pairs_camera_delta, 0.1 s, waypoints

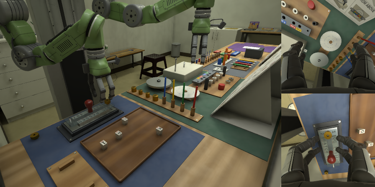R -149 6 625, 3 89 45, 62 34 -71, 43, tips 19 -30 146, 18 29 147, -18 30 146, -18 -30 146. L 246 -166 698, 3 89 46, -25 45 -86, 126, tips 18 74 147, 18 -74 147, -18 -74 147, -18 74 147. Base. Camera 1172, -3 -89 -45

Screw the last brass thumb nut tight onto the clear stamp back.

R: position x=-5 y=-19 z=-20 rotation rx=+0.2 ry=-0.6 rz=-1.1 grip=-1 thumb thumb_x=+0 thumb_y=+0 thumb_z=+0 index index_x=+0 index_y=+0 index_z=+0 middle middle_x=+0 middle_y=+0 middle_z=+0 ring ring_x=+0 ring_y=+0 ring_z=+0 | L: position x=+0 y=+0 z=+0 rotation rx=-0.3 ry=+0.2 rz=-0.1 | base forward=+0 left=+0 turn_left=+0.0
